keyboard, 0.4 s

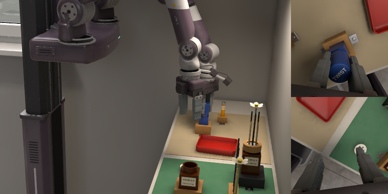R 162 578 1518, 5 100 -2, 54 -4 -84, 60. L 243 650 1755, 0 100 0, -72 0 -69, 33. Base. Camera 1596, 1 33 95, 100 -2 0

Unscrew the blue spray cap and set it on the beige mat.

L> r18 x33
